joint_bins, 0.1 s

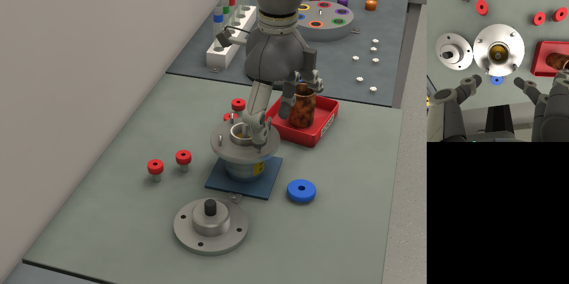R joints -14 9 -27 116 -13 65 70, 494 -84 141, 1 0 -100, -22 -98 0, 69, tips 0 -47 176, 30 120 161, 0 45 178, -30 124 158. Torso joints 665. Camera 325 706 711, 26 -75 -61, -95 -31 -2

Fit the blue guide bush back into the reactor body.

126 125 127 139 129 120 145 116 128 128 128 128 128 128 128 128 128 128 128 128 128
